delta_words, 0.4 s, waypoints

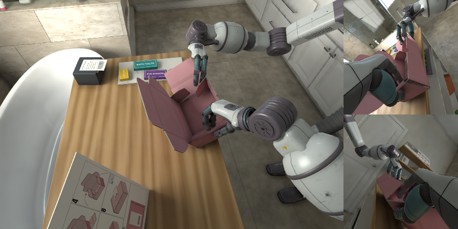R 104 637 640, -6 71 -70, -6 -70 -71, 28, tips 21 33 153, 30 80 154, 6 82 155. L 139 620 392, -20 98 -1, 57 11 -82, 14, tips 18 -42 152, 30 -76 152, 6 -76 152. Base. Camera 723, -2 81 59, 100 2 0

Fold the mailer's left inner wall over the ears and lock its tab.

R down 1 near 1 tipaway 0 close 13t501504500i500501500m500500500 L left 14 down 60 away 3 tipaway 3 ccw 11 tipright 4 close 8t507472489i499511497m500506498 B500500500
